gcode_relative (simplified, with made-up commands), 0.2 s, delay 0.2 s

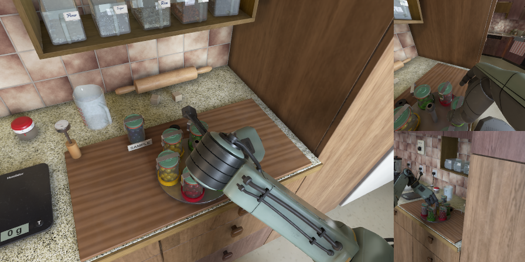R 490 51 156, 50 -4 -86, -6 -100 1, 52, tips 20 8 149, 19 105 150, 8 52 89, -13 48 79. Base. Camera 185 336 654, 58 -38 -73, -51 -86 4

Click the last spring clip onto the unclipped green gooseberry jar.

G91 G1 X47.0 Y-10.6 Z-2.8 A-0.3 B1.9 C7.0 S53.9
